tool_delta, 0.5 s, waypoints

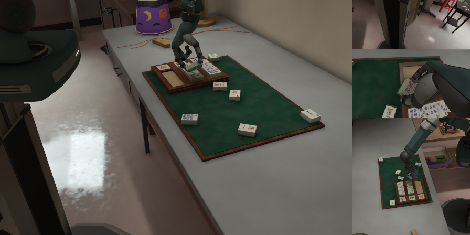R 28 447 1043, 40 84 -36, -82 51 27, 26, tips 15 18 124, 15 73 125, 6 45 63. Base. Camera 1412, -3 53 85, 100 6 0

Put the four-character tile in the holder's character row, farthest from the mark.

R518555493477475423486t501511498i501489498m500500500 B500500500
